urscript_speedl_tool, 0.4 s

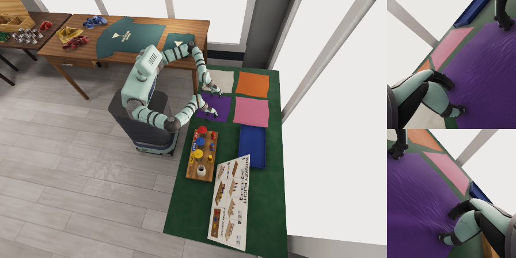R 63 1117 733, 0 100 0, 97 0 -25, 41, tips 13 14 104, 18 67 105, 4 69 105. L 111 1117 922, 0 100 0, -97 0 25, 46, tips 13 -11 104, 18 -69 105, 4 -70 105. Base. Camera 1129, -5 87 49, 100 6 0

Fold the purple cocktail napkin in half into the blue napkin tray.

speedl(in_tool([0.000, 0.000, 0.000, 0.00, 0.00, 0.00]), a=5) # right
rq_move(197) # right
set_thumb([-0.001, 0.004, 0.000]) # right
set_index([-0.002, -0.012, -0.002]) # right
set_middle([0.000, -0.013, 0.001]) # right
speedl(in_tool([0.000, 0.000, 0.000, 0.00, 0.00, 0.00]), a=5) # left
rq_move(217) # left
set_thumb([0.000, -0.025, -0.006]) # left
set_index([0.000, 0.024, -0.005]) # left
set_middle([0.000, 0.019, -0.003]) # left
set_base([0.000, 0.000, 0.000])
